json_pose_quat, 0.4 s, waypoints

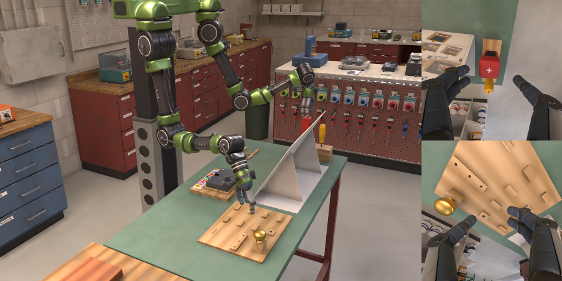R 546 -345 992, 12 12 -99, -74 68 0, 54, tips 0 -36 146, 12 35 146, -12 35 146. L 528 460 1113, 3 1 -100, 1 100 1, 76, tips 0 47 145, 12 -46 146, -12 -46 146. Base. Camera 1054 -1485 1760, -46 80 -38, 87 49 -3
{"right": {"position": [0.546, -0.345, 0.992], "rotation": [0.078, -0.401, 0.912, 0.033], "gripper": 0.054, "thumb": [0.000, -0.036, 0.146], "index": [0.012, 0.035, 0.146], "middle": [-0.012, 0.035, 0.146]}, "left": {"position": [0.528, 0.460, 1.113], "rotation": [0.017, 0.007, 1.000, 0.003], "gripper": 0.076, "thumb": [0.000, 0.047, 0.145], "index": [0.012, -0.046, 0.146], "middle": [-0.012, -0.046, 0.146]}, "base": [0.000, 0.000, 0.000]}

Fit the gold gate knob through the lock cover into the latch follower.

{"right": {"position": [0.618, -0.420, 0.995], "rotation": [0.093, -0.378, 0.920, 0.039]}, "left": {"middle": [-0.012, -0.047, 0.146]}}
